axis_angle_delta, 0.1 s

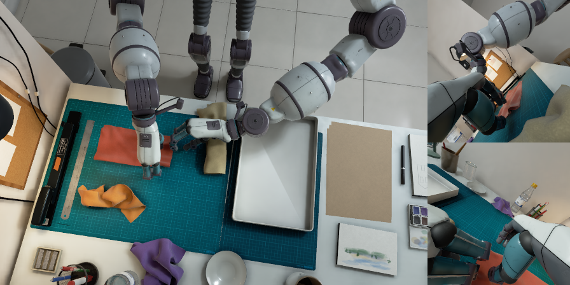R 705 -126 48, 2 1 -100, 100 5 2, 62, tips 22 15 153, 29 98 154, 6 98 154. L 647 -56 47, 38 -57 -72, -5 77 -64, 26, tips 21 -35 153, 30 -81 155, 6 -81 155. Base. Camera 924 78 1038, -29 -3 -96, -14 99 1

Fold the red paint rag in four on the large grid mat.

right position: 0.0 0.2 -0.6; rotation: -0.95 -0.27 0.13 0.8; gripper: 5.6; thumb: 0.0 0.3 0.0; index: 0.0 -0.2 0.0; middle: 0.0 -0.3 0.0
left position: 0.0 0.0 0.0; gripper: 2.6; thumb: 0.0 0.0 0.0; index: 0.0 0.0 0.0; middle: 0.0 0.0 0.0
base: 0.0 0.0 0.0
